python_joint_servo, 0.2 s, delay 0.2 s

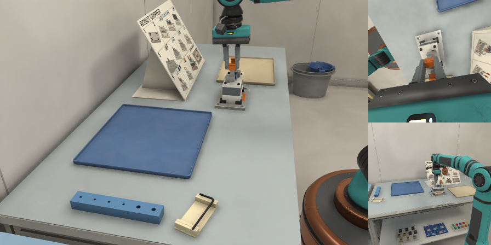R joints -21 -3 97 1 89 98, 579 199 131, -8 0 -100, 97 21 -8, 21. Camera 254 1189 495, 39 -78 -48, -90 -44 -2
arm.servo_j([-0.358, -0.045, 1.697, 0.023, 1.561, 1.715])
arm.gripper.move(0.021)

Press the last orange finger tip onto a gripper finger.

arm.servo_j([-0.358, -0.043, 1.699, 0.023, 1.560, 1.715])
arm.gripper.move(0.035)
